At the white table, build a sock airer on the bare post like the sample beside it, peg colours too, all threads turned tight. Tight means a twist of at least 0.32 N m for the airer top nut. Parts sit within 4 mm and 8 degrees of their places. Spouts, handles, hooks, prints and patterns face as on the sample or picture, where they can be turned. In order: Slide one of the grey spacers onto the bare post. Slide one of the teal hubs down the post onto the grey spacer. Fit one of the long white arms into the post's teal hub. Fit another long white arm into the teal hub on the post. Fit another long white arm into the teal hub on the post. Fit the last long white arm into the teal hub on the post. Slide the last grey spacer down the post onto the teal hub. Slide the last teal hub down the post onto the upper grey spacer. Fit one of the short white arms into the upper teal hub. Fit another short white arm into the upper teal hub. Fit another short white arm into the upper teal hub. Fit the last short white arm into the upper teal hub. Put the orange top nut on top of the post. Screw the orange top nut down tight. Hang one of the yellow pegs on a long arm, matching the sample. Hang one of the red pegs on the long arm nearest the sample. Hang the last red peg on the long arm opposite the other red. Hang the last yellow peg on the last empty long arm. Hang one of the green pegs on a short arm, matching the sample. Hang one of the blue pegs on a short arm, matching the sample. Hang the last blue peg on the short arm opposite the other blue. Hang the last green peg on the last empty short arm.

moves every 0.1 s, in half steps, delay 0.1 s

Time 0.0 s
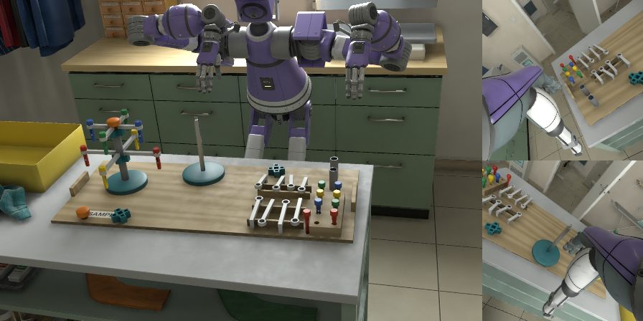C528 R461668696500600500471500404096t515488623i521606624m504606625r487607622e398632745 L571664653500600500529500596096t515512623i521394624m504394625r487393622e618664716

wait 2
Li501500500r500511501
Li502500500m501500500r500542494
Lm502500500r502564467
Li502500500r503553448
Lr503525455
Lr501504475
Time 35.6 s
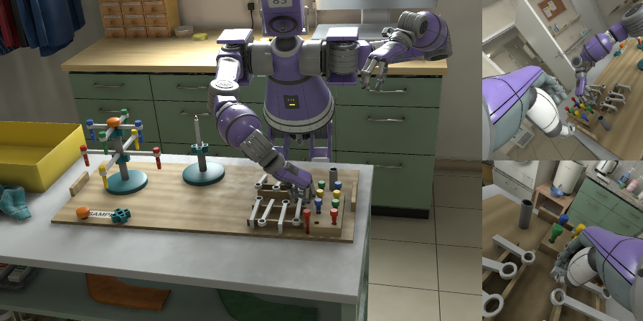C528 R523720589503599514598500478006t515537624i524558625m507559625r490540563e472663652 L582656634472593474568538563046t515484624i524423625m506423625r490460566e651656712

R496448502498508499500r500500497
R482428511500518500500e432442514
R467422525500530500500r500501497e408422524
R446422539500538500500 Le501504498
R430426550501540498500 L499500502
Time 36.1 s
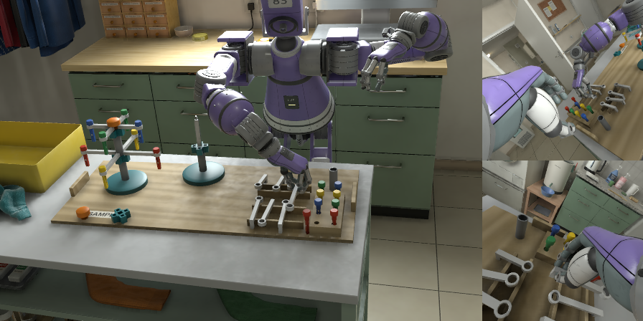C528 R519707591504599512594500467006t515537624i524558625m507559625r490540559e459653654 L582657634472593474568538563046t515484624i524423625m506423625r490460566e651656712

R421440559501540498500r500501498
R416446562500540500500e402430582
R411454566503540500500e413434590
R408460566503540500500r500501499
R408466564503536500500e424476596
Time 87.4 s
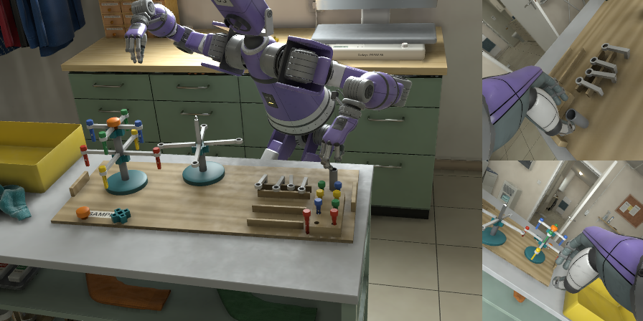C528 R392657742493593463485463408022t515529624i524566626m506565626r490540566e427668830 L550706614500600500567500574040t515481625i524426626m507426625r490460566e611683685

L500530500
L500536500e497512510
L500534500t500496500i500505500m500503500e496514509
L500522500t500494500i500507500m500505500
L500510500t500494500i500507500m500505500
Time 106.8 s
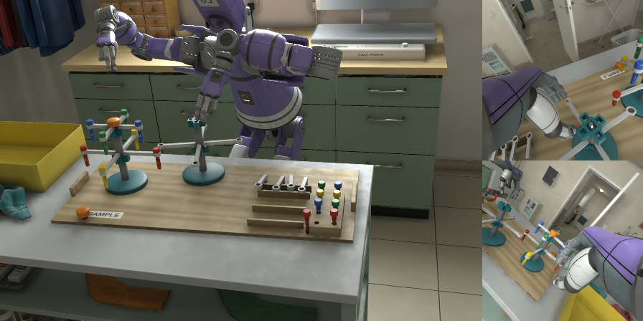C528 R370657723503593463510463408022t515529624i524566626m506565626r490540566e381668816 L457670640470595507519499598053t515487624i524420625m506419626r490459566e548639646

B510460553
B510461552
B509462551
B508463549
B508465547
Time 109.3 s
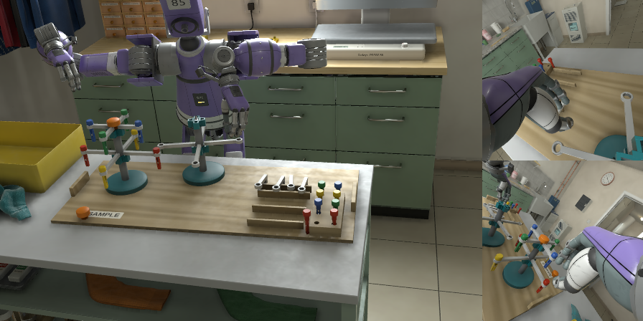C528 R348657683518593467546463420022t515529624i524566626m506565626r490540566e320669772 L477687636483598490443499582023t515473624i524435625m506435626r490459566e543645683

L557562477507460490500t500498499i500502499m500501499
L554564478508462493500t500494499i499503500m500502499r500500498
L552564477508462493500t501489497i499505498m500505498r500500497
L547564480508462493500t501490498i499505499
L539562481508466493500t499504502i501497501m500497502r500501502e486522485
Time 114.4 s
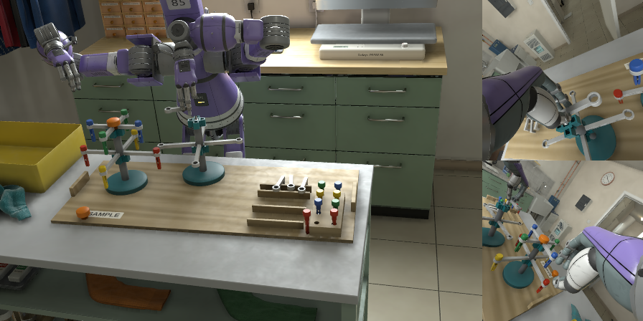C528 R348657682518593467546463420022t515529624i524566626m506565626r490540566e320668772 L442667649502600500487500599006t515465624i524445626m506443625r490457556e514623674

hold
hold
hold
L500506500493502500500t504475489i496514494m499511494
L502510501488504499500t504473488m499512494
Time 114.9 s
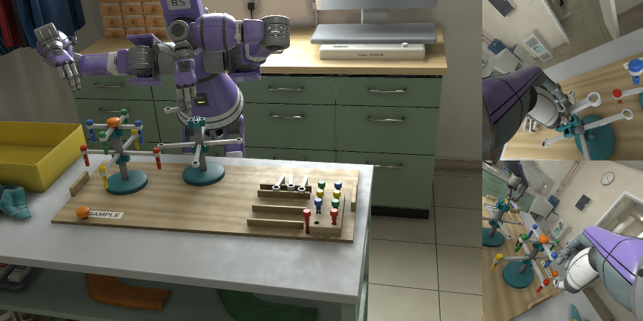C528 R348657682518593467546463420022t515529624i524566626m506565626r490540566e320668772 L442667649501600500487500599006t515465624i524445626m506443625r490457555e514623673

L500512503i496515493
L500512500
L498512499
L500512500
L502508501499502502500
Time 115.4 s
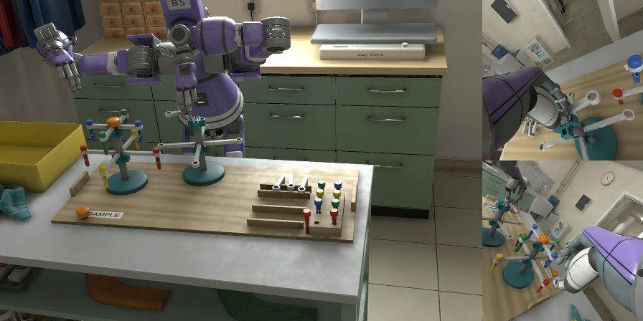C528 R348657682518593467546463420022t515529624i524566626m506565626r490540566e320668772 L442670649501600496489505599005t515464624i523444626m505443625r490457555e515624673

L502506501500504503500e512500504
L502510501500504503500
L502514501
hold
hold
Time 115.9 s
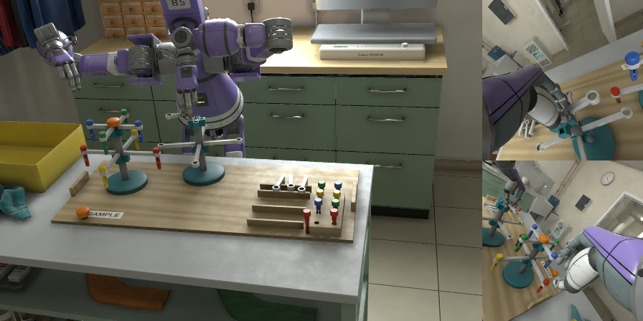C528 R348657683518593467546463420022t515529624i524566626m506565626r490540566e320668772 L442672650499600495491505600005t515464624i523444626m505443625r490457555e516625673

hold
L503516500t503475489
L501524498
L502524501
L502520501
hold
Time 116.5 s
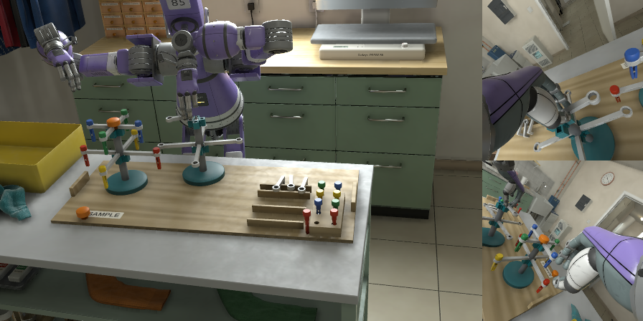C528 R348657683518593467546463420022t515529624i524566626m506565626r490540566e320668772 L442675650500600495491505600005t515464624i523444626m505443625r490457555e516626673

hold
hold
L503510500t504465482i496521490m500516492
L503512500t505463480i496523489m500517491
Lt505462479m499518490
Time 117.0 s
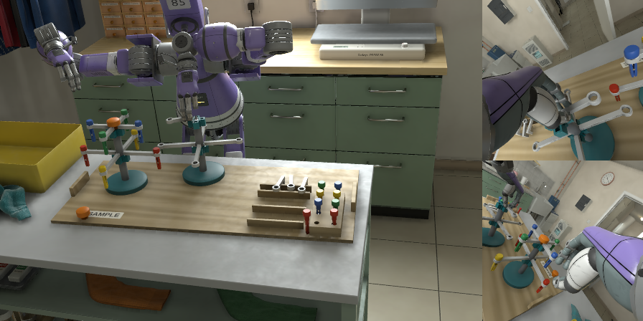C528 R348657683518593467546463420022t515529624i524566626m506565626r490540566e320668772 L442676650500600495491505600005t515464624i525445626m508443625r490457555e516627672

L501510498i494521490
hold
Li496522489m502518491
hold
L503510500i496523489
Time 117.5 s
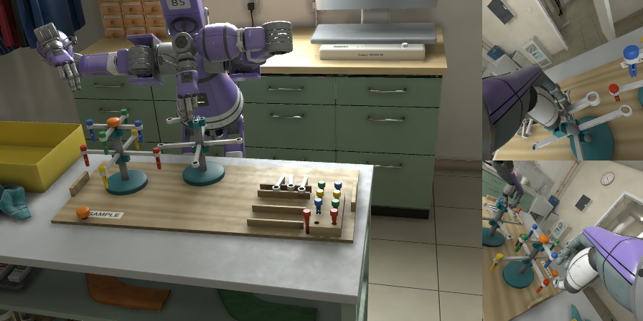C528 R348657683518593467546463420022t515529624i524566626m506565626r490540566e320668772 L442676650499600495491505600005t514463624i523444626m506443625r490457555e516627672

hold
hold
hold
L501506498
L501502498t503470486i496517493m496514493
L501500498t501489497i499506498m498505498
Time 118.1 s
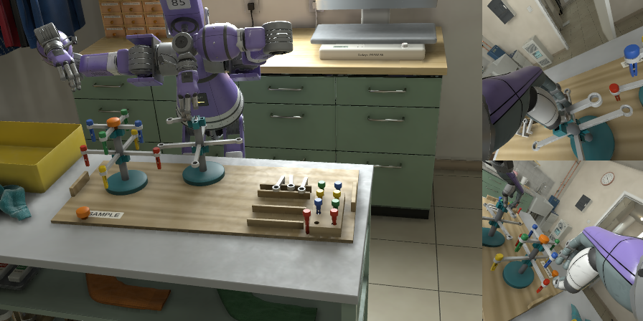C528 R348657683518593467546463420022t515529624i524566626m506565626r490540566e320668772 L442676650500600495491505600005t515464624i524445626m509443625r490457555e516627672

L501500498t500501500i500499500m501500500
Lt500501500m503499500
Lt500501499i500498499m502498499
L500500500t500501499i500498499m501498499
Lt500505500i500493500m500495500r500501502
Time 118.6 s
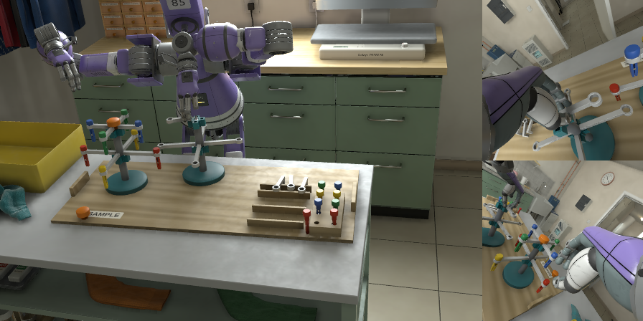C528 R348657683518593467546463420022t515529624i524566626m506565626r490540566e320668772 L443676649500600496491504600010t515467624i524443626m509441625r490457555e516627672

L500496500t500507500i499492500m498494500r500501505
L500490500t500504501i499494500m498496501r500503507
L503478500500498500500m498498501r500502507
L508468496500496500500r500501505
L527468490502488501500t500499500i500501500m499500500r500500503
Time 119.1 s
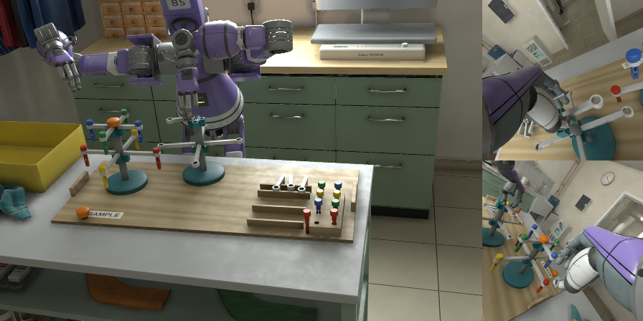C528 R348657682518593467546463420022t515529624i524566626m506565626r490540566e320668772 L443673649500600495490505599022t515472625i523435625m507435625r490460563e516626673

L549478481502480501500r500500502e531492518
L576488472500472500500e548500523
L596500464501468498500e561512525
L604512460501466498500e562524524
L604522460501464498500e558528523
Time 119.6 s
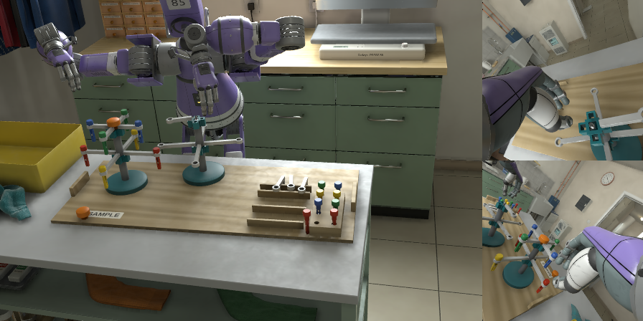C528 R348657683518593467546463420022t515529624i524566626m506565626r490540566e320669772 L460669643500600497469503595021t515471624i523436625m507435625r490460566e526626678

L603534462500464500500e555534523
L599542464500464500500e549536521
L597554463502462501500e543536519
L593560465503464500500
L589564467501464498500
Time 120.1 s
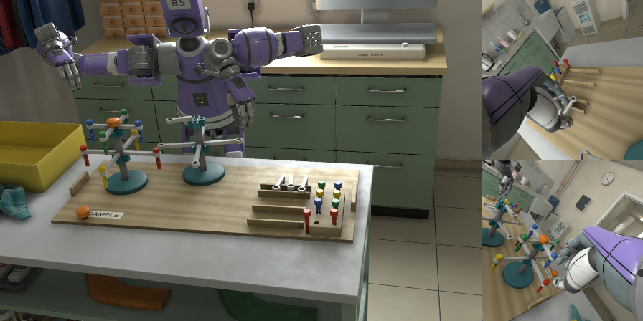C528 R348657683518593467546462420022t515529624i524566626m506565626r490540566e320669772 L487680634500600498440502580021t515471624i523436625m507435625r490460566e540634684

L588568466500464500500
L588568466500464500500
L587568467500464500500
L587566467500462500500e514526508
L588568466500462500500
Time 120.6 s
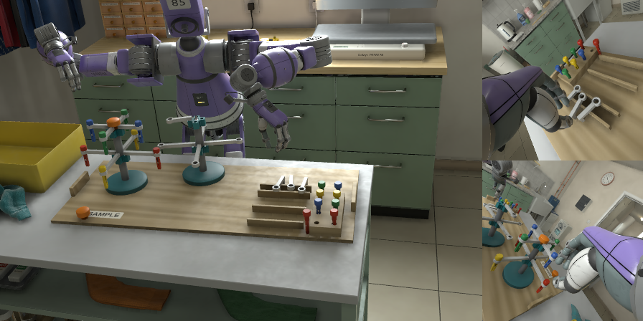C528 R348657683518593467546463420022t515529624i524566626m506565626r490540566e320668772 L510697625501600500417501556021t515471624i523436625m507435625r490460566e547645687

L582564466500466500500
L577564470500468500500
L556554479500476500500
L535544486498484499500
L516526492498492499500
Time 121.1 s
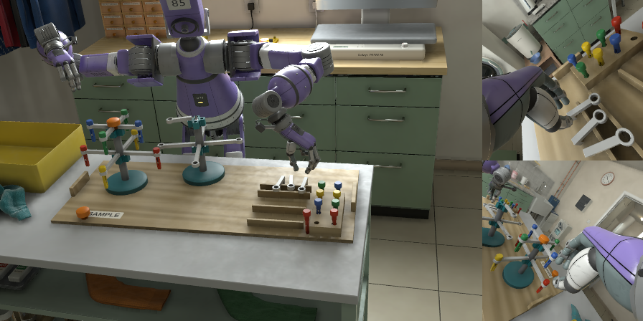C528 R348657682518593467546463420022t515529624i524566626m506565626r490540566e320669772 L528713618500600501405500532021t515471624i523436625m507435625r490460566e548652687

hold
hold
hold
hold
L499508502
L500518503
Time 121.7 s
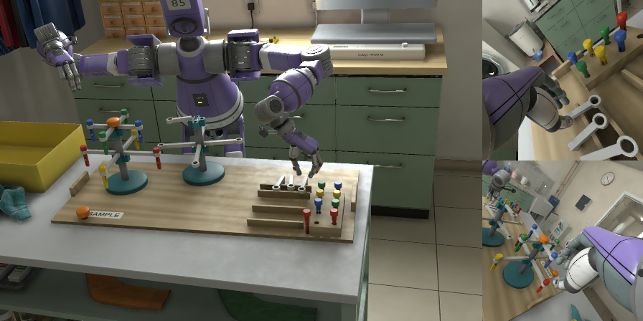C528 R348657683518593467546463420022t515529624i524566626m506565626r490540566e320669772 L530715617501600500405501530021t515471624i523436625m507435625r490460566e548653686

L500522503e500500500
L499522502
L498514499
L500512500t500497500i500503500m500503500
Lt500495500i500505500m500505500
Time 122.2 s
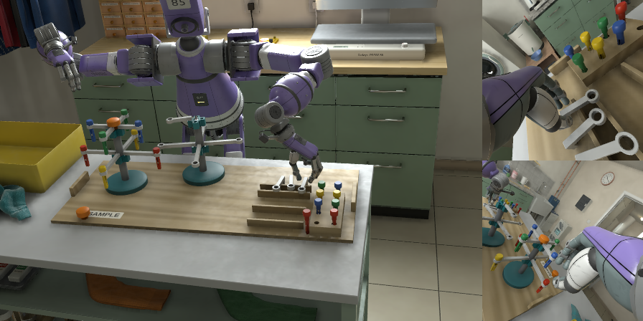C528 R348657682518593467546463420022t515529624i524566626m506565626r490540566e320668772 L529720618500600500405501530021t515471624i523436625m507435625r490460566e548654686

Lt500495500m500505500
L500500500t500495500i500505500m500505500
Lt500495500i500505500m500505500
Lt500495500i500505500m500505500
Lt500496499i500502499m499502499
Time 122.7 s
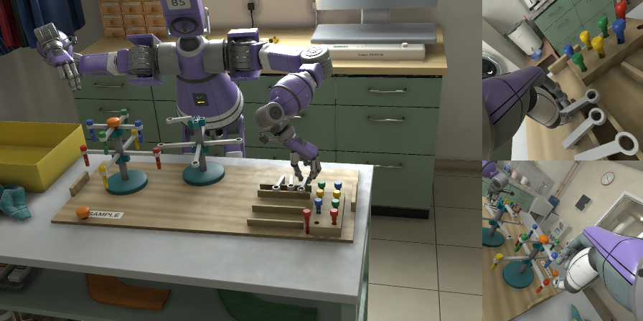C528 R348657683518593467546463420022t515529624i524566626m506565626r490540566e320668772 L529720618500600500405501530009t515466625i524442626m507442626r490460566e548654686

Lt501488496i499504498m499504497r500500498
Lt502481492i498508496m499508495r500500497
Lt503479491i498510496m499509495
Lt502480492i498511496m499510495r500500497
L500498500t502481493r500500497
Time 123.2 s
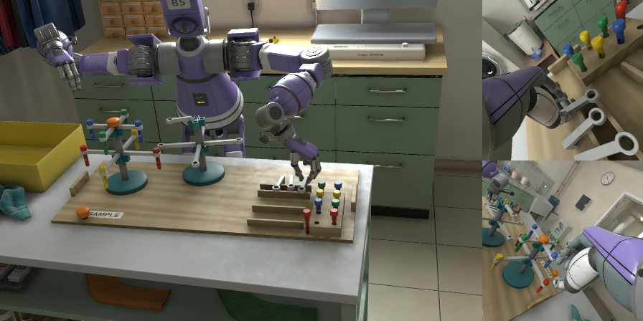C528 R348657683518593467546463420022t515529624i524566626m506565626r490540566e320668772 L529720618500600500405501530006t515463624i524443625m506443625r490460563e548654686

L500484500m500510496
L500470500500502500500r500500497
L496464502500508500500
L492468504502516501500
L484464508502526501500r500499498
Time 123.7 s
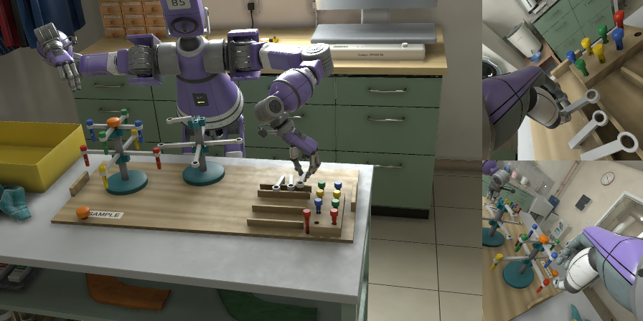C528 R348657682518593467546463420022t515529624i524566626m506565626r490540566e320668772 L529715618500600500406500534006t515464624i524443625m506443625r490460559e548653687

L476462512500534500500
L469458515499538502500
L465460517499540502500r500499499
L465462517502540501500e515486524
L464464518502540501500e513484522
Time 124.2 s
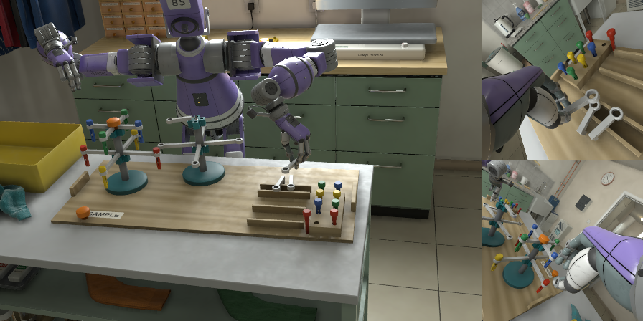C528 R348657683518593467546463420022t515529624i524566626m506565626r490540566e320668772 L522705621500600500421500561006t515464624i524443625m506443625r490458557e553650692

L464464518502540501500r500499499
L461462519500542500500
L461464519500540500500
L461466519502538501500
L458464519502540501500
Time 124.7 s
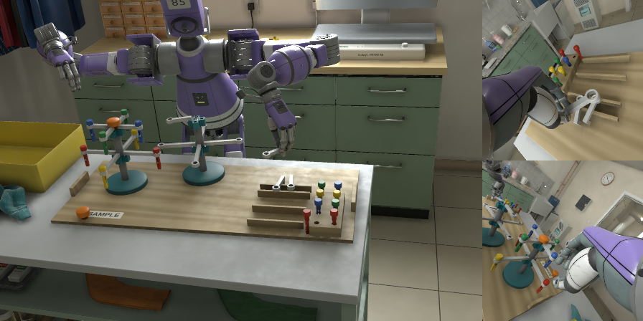C528 R348657683518593467546463420022t515529624i524566626m506565626r490540566e320668772 L512695626500600501448499585006t515464624i524443625m506443625r490457556e556648698

L458464519502542501500
L458466519499540502500
L458464519499540502500
L457466521502540501500
L457466521502540501500e498486503
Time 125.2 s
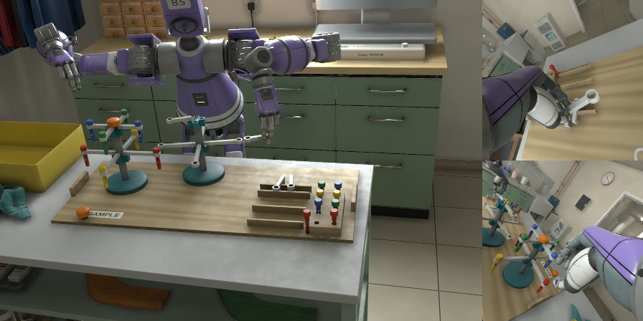C528 R348657683518593467546463420022t515529624i524566626m506565626r490540566e320668772 L501686631500600501482499598006t515464624i524443625m506443625r490457556e557646701

L457466521502540501500e499484504
L457466521500540500500
L457466521500540500500
L456466522502540501500
L454466521502540501500
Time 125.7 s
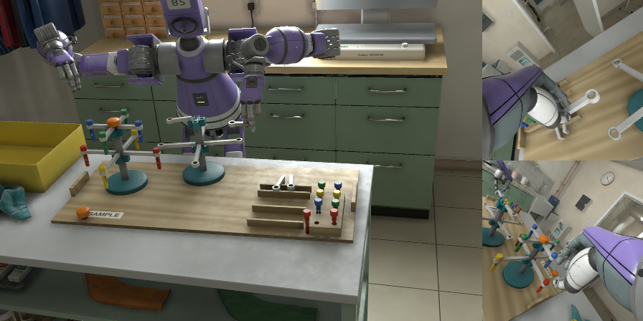C528 R348657682518593467546463420022t515529624i524566626m506565626r490540566e320668772 L490677637501600502518498598006t515464624i524443625m506443625r490457556e557643701

L454470521502540501500
L454470521500540500500
L456470522500540500500
L457472521500540500500e487484488
L457474521502540501500e485482486
